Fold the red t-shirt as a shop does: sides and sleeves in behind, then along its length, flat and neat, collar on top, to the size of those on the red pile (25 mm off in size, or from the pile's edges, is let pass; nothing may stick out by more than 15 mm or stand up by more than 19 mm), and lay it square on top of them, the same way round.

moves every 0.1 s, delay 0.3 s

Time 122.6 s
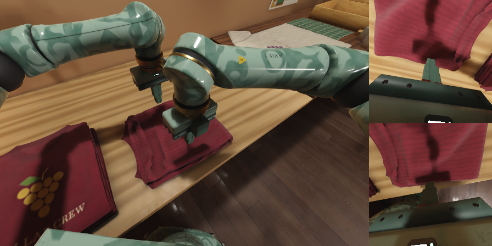C553 R500585295500600500584500555000e573536292 L474586334500600500416500445000e410535303 E506553

R533502518 L531501521
R521501511 L520501513
hold
hold
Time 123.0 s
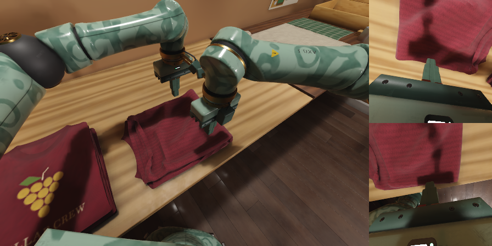C553 R515586303500600500584500555000e586535287 L488587343500600499416499445000e427536306 E506553

R499499499 L499499500
hold
hold
hold
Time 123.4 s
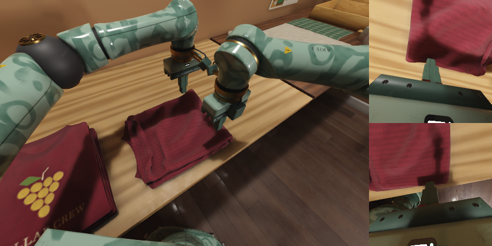C553 R520586306500600500584500555000e590535285 L493587347500600500416500445000e434536307 E506553

R498513500 L501513500
R497526501e497520502 L503526500
R497531501 L503531500
R497527501 L503527501
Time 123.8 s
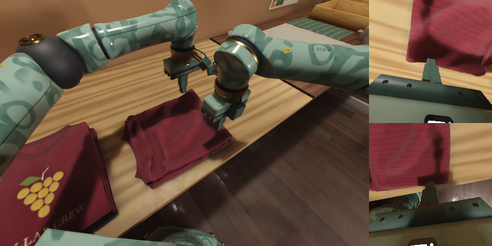C553 R520586306500600500584500555000e590534285 L493587347500600500416500445000e434536307 E506553

R499523500 L502523500
R500520499 L502520500
R502516500 L502516500
R502512501 L502512501
